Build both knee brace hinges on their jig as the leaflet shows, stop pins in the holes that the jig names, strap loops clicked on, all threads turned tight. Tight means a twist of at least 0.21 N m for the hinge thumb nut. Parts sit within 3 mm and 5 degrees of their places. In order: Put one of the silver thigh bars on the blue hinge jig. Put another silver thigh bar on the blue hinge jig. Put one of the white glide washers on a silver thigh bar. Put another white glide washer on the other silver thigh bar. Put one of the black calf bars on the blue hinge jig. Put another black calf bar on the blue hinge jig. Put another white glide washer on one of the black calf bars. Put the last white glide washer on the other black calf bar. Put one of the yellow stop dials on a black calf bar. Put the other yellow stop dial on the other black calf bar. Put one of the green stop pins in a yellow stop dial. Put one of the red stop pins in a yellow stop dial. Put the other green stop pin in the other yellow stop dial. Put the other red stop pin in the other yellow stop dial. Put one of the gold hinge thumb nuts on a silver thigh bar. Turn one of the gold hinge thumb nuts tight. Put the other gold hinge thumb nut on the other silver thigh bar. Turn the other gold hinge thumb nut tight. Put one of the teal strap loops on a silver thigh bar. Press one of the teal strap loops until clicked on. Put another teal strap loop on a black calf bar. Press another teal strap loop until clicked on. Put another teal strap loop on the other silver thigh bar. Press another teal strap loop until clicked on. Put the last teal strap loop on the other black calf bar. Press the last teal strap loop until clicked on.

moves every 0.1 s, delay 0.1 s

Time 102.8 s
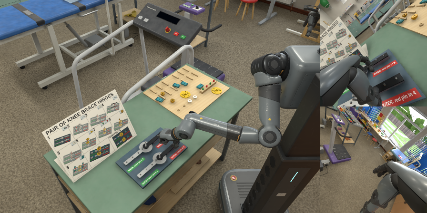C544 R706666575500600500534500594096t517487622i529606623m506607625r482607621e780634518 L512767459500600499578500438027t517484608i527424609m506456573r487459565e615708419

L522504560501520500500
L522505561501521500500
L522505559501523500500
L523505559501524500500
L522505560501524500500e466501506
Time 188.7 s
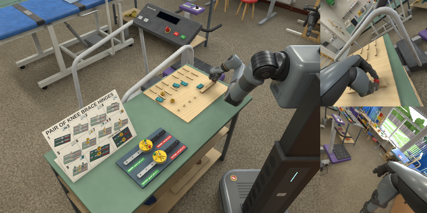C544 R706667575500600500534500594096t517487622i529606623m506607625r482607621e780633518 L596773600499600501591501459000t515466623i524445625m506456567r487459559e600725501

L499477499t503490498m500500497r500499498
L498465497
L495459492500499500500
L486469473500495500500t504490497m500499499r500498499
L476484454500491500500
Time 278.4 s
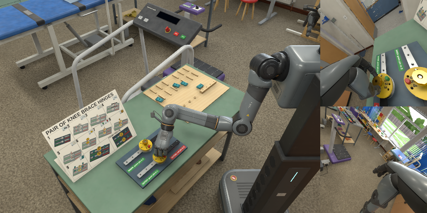C544 R706667575500600500534500594096t517487622i529606623m506607625r482607621e780633519 L500763440500600501540499592012t516475623i525436625m506456573r487460565e598725451

L499502499500557500500t503482495i499516494m500500497r500500497
L498502499501554500500i499517494m500500497r500500497e523472451
L498503500501552500500t503483496m500500497r500500497
L499503500501551500500
L499503500501550500500m500500497r500499497
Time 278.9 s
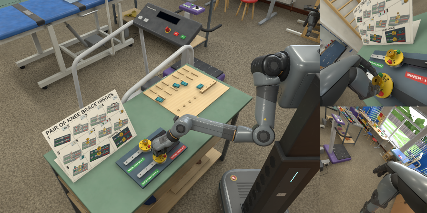C544 R706666575500600500534500594096t517487622i529606623m506607625r482607621e780633519 L499763440500600500599500512011t516474623i525436624m506456569r487460560e612713426

L499503500501549500500
L500503500501546499500m500500497
L500504499500543499500m500500497r500499499e467462481
L499504500500543499500e470491501
L499503501500544499500e473518517
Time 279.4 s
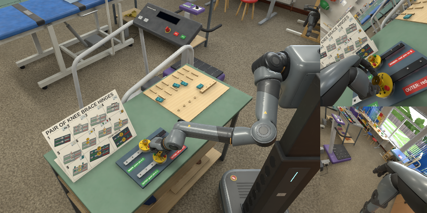C544 R706666575500600500534500594096t517487622i529606623m506607625r482607621e780633519 L499764440499600500572500431011t516473623i525436625m506456564r487458557e600689407

L500503502500546499500e468524525
L500504502500551499500
L500504502501551499500
L500503501501531499500
L500503501500510499500
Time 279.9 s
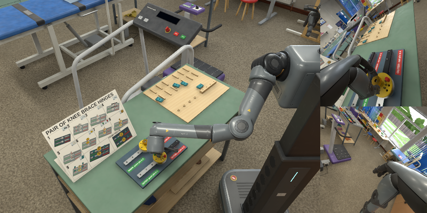C544 R706666575500600500534500594096t517487622i529606623m506607625r482607621e780633519 L499764441498600501494501400011t516474623i525436624m506456564r487458557e580693417

hold
L500503500
Lt504488497i499512496m500499500r500499499
L500502500t501497499i499504499m500499500r500499500
L500501500500499499500t500501500i500499500m500501500r500501500
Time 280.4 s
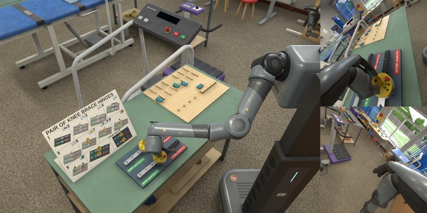C544 R706666575500600500534500594096t517487622i529606623m506607625r482607621e780633519 L499764441499600501490501400012t515474623i525436624m506456564r486457557e578693418

L500500499500498499500t500501500m500501500r500501501
L500499499500496500500t500501500i500498500
L500498500500492500500t500502500i500498500
L500498500500484500500t500503500i500497500
L500500499500466500500e534517494
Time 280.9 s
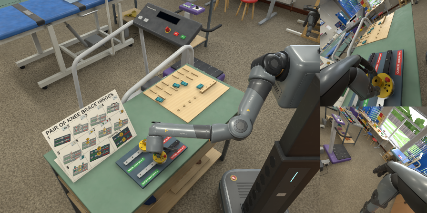C544 R706666575500600500534500594096t517487622i529606623m506607625r482607621e780633519 L499763441500600501500501400016t515477623i525433625m506456564r487458557e580693417

L500500498500450500500t501501500i500497500m500500505r500501504e550527498
L501499498500444500500m500501507r500501505
L501499498500445501500i500498500m500501507r500501506e548522506
L500499500501448501500t501500500m500499506r500501505
L500500501501451501500m500499504r500500504
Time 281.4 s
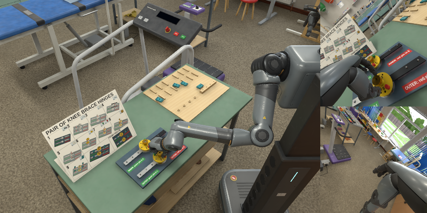C544 R706666575500600500534500594096t517487622i529606623m506607625r482607621e780633519 L499763439500600501580500441018t516478623i526430625m506457571r487460563e603704416

L501501500500453500500m500499503e522525527
L501501500499452500500r500500501e512517519
L501501500499451500500t500500501e502511513
L501501500499449500500e493513518
L501500500499447500500
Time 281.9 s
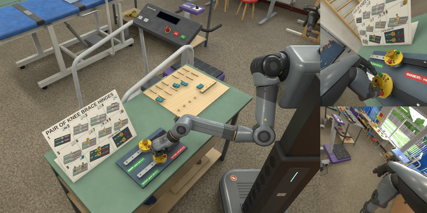C544 R706666575500600500534500594096t517487622i529606623m506607625r482607621e780634519 L500763439500600502596500528019t516479623i526429625m506456575r487460566e613714426

L501501501499445500500
L501501502499443500500e466520544
L501500502499441499500
L502499502499444499500
L502500502499464499500
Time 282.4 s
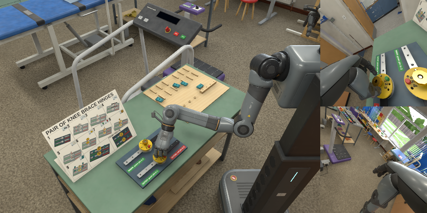C544 R706667575500600500534500594096t517487622i529606623m506607625r482607621e780633519 L500763440498600502522498598019t516478624i526429625m506456575r487460566e598724448

L501500501499486499500
hold
hold
hold
hold
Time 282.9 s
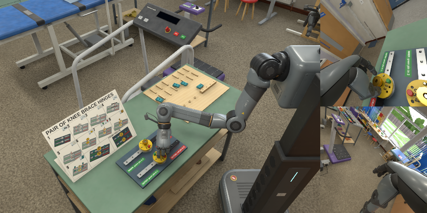C544 R706666575500600500534500594096t517487622i529606623m506607625r482607621e780633519 L501763440499600501500499600019t516478624i526429625m506456575r487460566e591725455

L499500500500502500500t501494500i500504500
L499500500500504500500
L500500500500505499500t500494500i499504500
L500500499500505500500t500500499i500504500
L500501499500508500500i500504500
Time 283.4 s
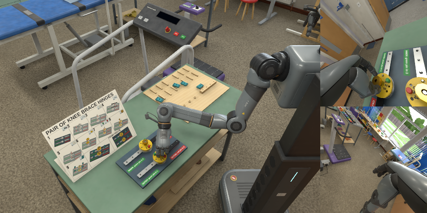C544 R706666575500600500534500594096t517487622i529606623m506607625r482607621e780633519 L501763440500600501506499600013t517474624i525433625m506456575r487460566e592725454

L500501499500514500500t500494499i500502500
L499501499500531500500t501486497i499508497m500500498r500500498
L499502499500548500500t501484496i499511496m500500497r500500497
L499502498501556500500t502484496i499513496m500500497r500500497
L499502498501558500500t503483495i499515495m500500497r500500497
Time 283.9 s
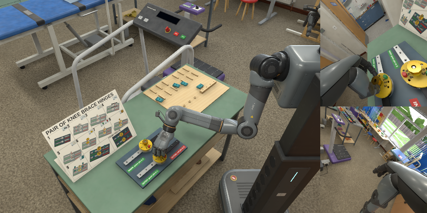C544 R706667575500600500534500594096t517487622i529606623m506607625r482607621e780633519 L500764440500600500559500581011t516473623i525434624m506456572r487460564e602724445

L498502498500558500500t503481495i499516494m500500497r500500497
L498503499501557500500t503482495m500500497r500500497
L498502500501554500500m500500497r500500497
L498502500501552501500m500500497
L498503500501549500500i499516495m500500497r500499498
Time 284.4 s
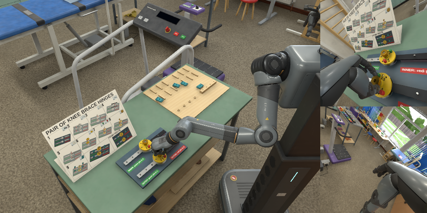C544 R706667575500600500534500594096t517487622i529606623m506607625r482607621e780633519 L499764440500600500599500487010t515472623i525435624m506456568r487460560e611708420

L498503499501546500500
L498503499500544499500m500500497r500499498e466470487
L497503500500545499500e470503508
L498503502501546500500e469523522
L499503503501550500500m500499499r500498499
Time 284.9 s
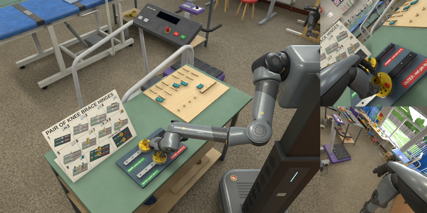C544 R706667575500600500534500594096t517487622i529606623m506607625r482607621e780633519 L499764440499600500554500416010t516472623i525435624m506456564r487459557e596692409

L499504503500555499500
L499503503501542499500
L499502502501519499500
L500502502500505499500
hold
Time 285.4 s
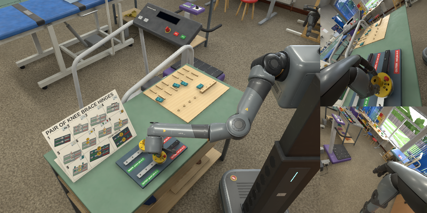C544 R706667575500600500534500594096t517487622i529606623m506607625r482607621e780633519 L499764441499600501490501400011t515472623i525435624m506455563r486457556e578692418

L500503501t505482495
Lt505483496
Lt502492498i499508498
L500502501500499500500t499500500i500499500
L500500500500498500500t500501500
L499499500500497499500t500501500i500498500
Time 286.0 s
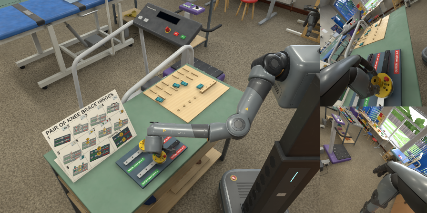C544 R706666575500600500534500594096t517487622i529606623m506607625r482607621e780633519 L499764441499600501490501400012t515473623i525434624m506455563r486457556e578692418

L499499501500494499500t500502500i500498500
L499498501500490500500t500503500i500497500
L500499500500476500500i500499500e525512494
L501500498500457500500m500500501e545524495
L501500497500446501500t501501500i500499500m500501505r500501504
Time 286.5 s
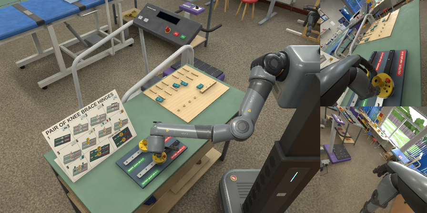C544 R706666575500600500534500594096t517487622i529606623m506607625r482607621e780633519 L498763441500600500512500401017t515477623i526431625m506455563r486457556e583694416

L501499498500444501500t502501500m500500506r500503506e551520501
L501499499500446501500m500500506r500503506
L500499500500450501500t501501500i500499500m500500505r500501505e535527521
L500500500500453501500m500501504
L501501500500452500500m500501503r500500502e517526527
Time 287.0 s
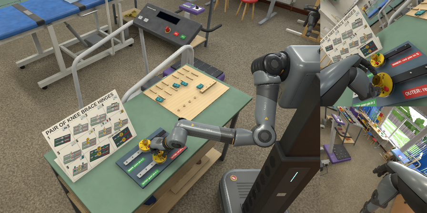C544 R706666575500600500534500594096t517487622i529606623m506607625r482607621e780633519 L499763440500600501590500457019t516478623i526430625m506456570r487460563e608707419

L501501499499452500500m500500502r500500502e507514516
L501500499499449500500m500500502e497515520
L502501500499445500500
L501501501499442500500r500500501e478526544
L501501502499441500500
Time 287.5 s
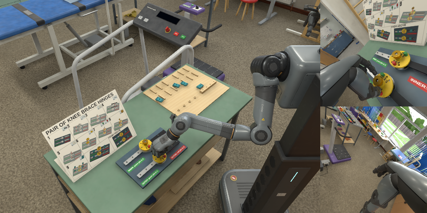C544 R706666574500600500534500594096t517487622i529606623m506607625r482607621e780633519 L500763439500600502587499549019t516478623i526429625m506456574r487459566e611719433

L501500502499441499500
L502500501499441499500
L502499501499457499500
L501499502499481499500
L501500500499495499500
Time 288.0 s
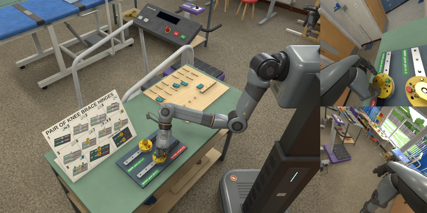C544 R706666575500600500534500594096t517487622i529606623m506607625r482607621e780633518 L501763440499600502504498600019t516478623i526429625m506456575r487460567e592726457

hold
L500499500i500499500
L499499501500502500500t500496500i499504500
L499500500500504500500
L500500499500505499500t500496500
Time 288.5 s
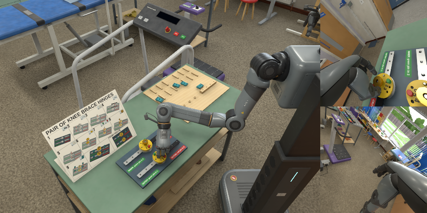C544 R706666575500600500534500594096t517487622i529606623m506607625r482607621e780633519 L501763440499600501501499600018t516477623i526430625m506456575r487460567e591725458

L501500499500505500500t501501500i500504500
L501501500500506500500i500504500
L500501500500509500500t500502500
L499502499500523500500t500496499i500503499
L498502499500542500500t500488498i499509497m500500497r500500497
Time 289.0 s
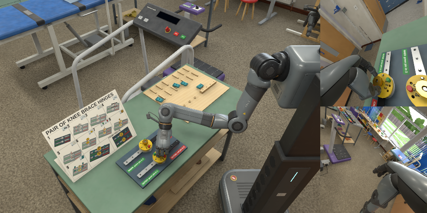C544 R706666575500600500534500594096t517487622i529606623m506607625r482607621e780633519 L501763440500600501513499599015t517477623i525435625m506456575r487460567e594726455

L499501499500554500500t501481496i499515495
L499501499501558500500i499515495m500500497r500500497
L498502499501557500500t503482495i499516494m500500497r500500497e527475449
L498502499501554500500t504483496i499517494m500500497r500500497
L498502499501553500500m500500497r500500497
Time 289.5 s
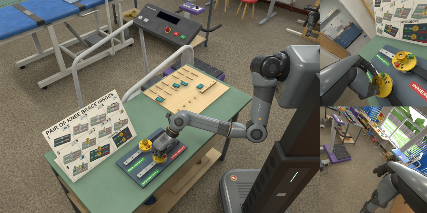C544 R706667575500600500534500594096t517487622i529606623m506607625r482607621e780633519 L500764439500600500583500556011t515474623i525436624m506456571r487459563e610719434

L498502500501551500500m500500497r500500497
L499502500501550500500
L499503500501548500500m500500497r500499497
L500503500501545500500
L500503500500544499500e468482495
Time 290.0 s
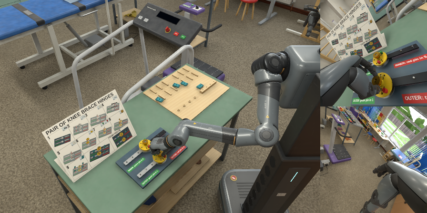C544 R706666575500600500534500594096t517487622i529606623m506607625r482607621e780633519 L499764440500600500589500454011t516474623i525436624m506456566r487459558e605696410

L499503501500546499500i499516495m500499498r500499499e470513515
L499503502501548499500e467524526
L500504502501552499500
L501504502501552499500
L500503501500534499500
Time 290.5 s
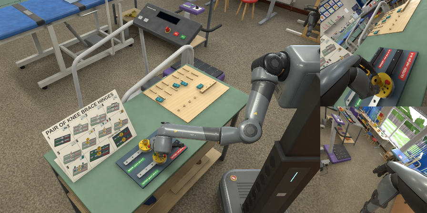C544 R706666575500600500534500594096t517487622i529606623m506607625r482607621e780633519 L499764441499600500520500402011t516473623i525436624m506455563r486458556e586696415

hold
hold
hold
L500502500t504487497i499513496
L500501500500499499500t502496499i500505499
